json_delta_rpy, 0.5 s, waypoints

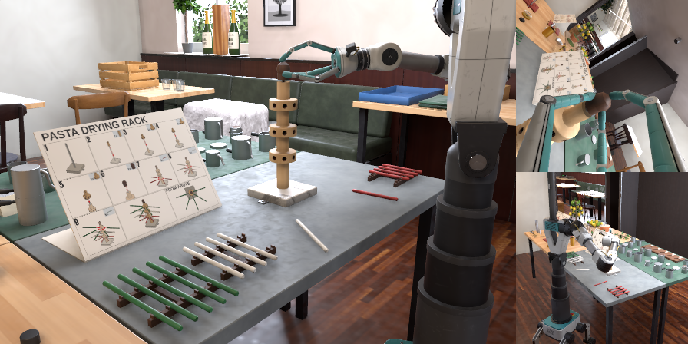R 466 -239 371, 91 41 -10, 40 -77 50, 33, tips 0 -23 199, 19 11 199, -20 11 199. Base. Camera 172 1029 470, 27 -92 -29, -96 -28 -1

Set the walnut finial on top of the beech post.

{"arm": {"position": {"x": -1.8, "y": -0.4, "z": -3.1}, "thumb": {"thumb_x": 0.0, "thumb_y": -0.7, "thumb_z": 0.0}, "index": {"index_x": 0.9, "index_y": 0.7, "index_z": 0.1}, "middle": {"middle_x": -1.3, "middle_y": 0.1, "middle_z": 0.1}}, "base": {"forward": 0.2, "left": 0.0, "turn_left": 0.0}}
